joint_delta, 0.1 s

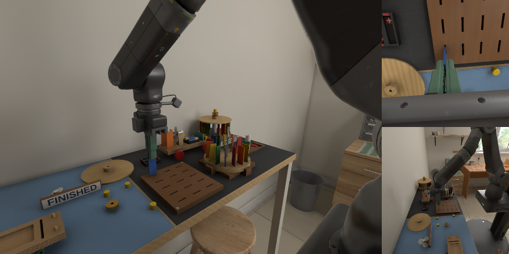R joints -19 44 85 0 50 108, 564 107 887, 0 0 -100, -100 -1 0, 2. Torso joints 458. Base. Camera 93 339 1117, 75 -60 -28, -63 -78 0

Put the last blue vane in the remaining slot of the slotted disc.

R501456485500560519498 B500500500
